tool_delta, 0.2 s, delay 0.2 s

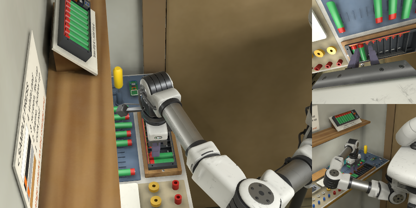R -4 975 878, -2 100 5, -12 -6 99, 27. Camera 1021, 0 68 73, 100 0 0

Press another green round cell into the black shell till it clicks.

R563467500505508501500
